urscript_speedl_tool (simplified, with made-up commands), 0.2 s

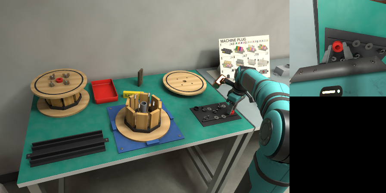R 507 697 836, 0 100 0, -76 0 -65, 31. Camera 728, 3 60 80, 100 -5 0

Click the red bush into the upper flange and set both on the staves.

speedl(in_tool([0.000, -0.002, 0.001, 0.01, -0.02, 0.00]), a=5)
rq_move(205)
